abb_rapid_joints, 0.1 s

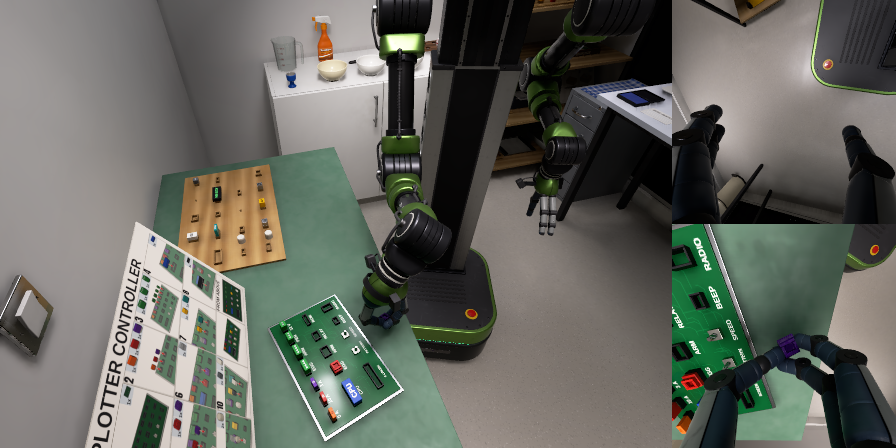R joints -6 24 90 -34 -95 -124, 623 -219 894, -2 3 -100, -52 85 3, 0, tips 0 -7 141, 12 18 148, -12 -2 140. L joints 0 -52 138 0 -105 0, 164 221 791, 37 0 -93, -93 0 -37, 126, tips 0 75 145, 12 -74 147, -12 -74 147. Torso joints 603. Base. Camera 1067 -228 1594, -71 -13 -69, -14 99 -4
T_ROB_R: MoveAbsJ [-6.3,23.6,90.2,-34.2,-94.8,-123.8], vmax, fine, tool0;
T_ROB_R: g_MoveTo 0.0;
T_ROB_R: Set_thumb [0.0,-7.2,140.8];
T_ROB_R: Set_index [11.5,18.2,147.6];
T_ROB_R: Set_middle [-11.5,-1.7,139.6];
T_ROB_L: MoveAbsJ [0.2,-52.0,138.3,-0.1,-104.9,-0.3], vmax, fine, tool0;
T_ROB_L: g_MoveTo 126.1;
T_ROB_L: Set_thumb [0.0,75.2,145.4];
T_ROB_L: Set_index [11.5,-74.1,146.5];
T_ROB_L: Set_middle [-11.5,-74.1,146.5];
Set_torso [602.5];
Set_base [0.0,0.0,0.0];

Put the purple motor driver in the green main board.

T_ROB_R: MoveAbsJ [-2.4,30.0,87.8,-33.6,-99.0,-127.3], vmax, fine, tool0;
T_ROB_R: g_MoveTo 0.1;
T_ROB_R: Set_thumb [0.0,12.8,129.8];
T_ROB_R: Set_index [11.5,-18.8,127.6];
T_ROB_R: Set_middle [-11.5,-2.8,140.1];
T_ROB_L: MoveAbsJ [-0.1,-51.9,138.3,0.0,-104.9,0.0], vmax, fine, tool0;
